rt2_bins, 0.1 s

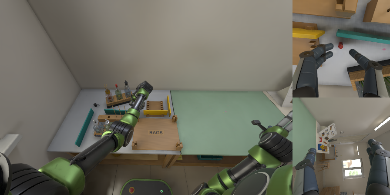R 392 -625 344, 61 -79 4, -2 3 100, 126, tips 0 -75 146, 12 74 147, -12 74 147. L 664 90 55, 0 0 -100, 0 100 0, 40, tips 0 29 145, 12 -27 146, -12 -28 146. Base. Camera 112 1 805, 66 2 -75, 3 -100 0

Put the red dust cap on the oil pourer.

0 128 128 128 128 128 128 0 128 128 128 128 128 128 128 128 128 128 129 122 128 128 128 187 128 124 128 128 131 128 128 131 128 128 128 128
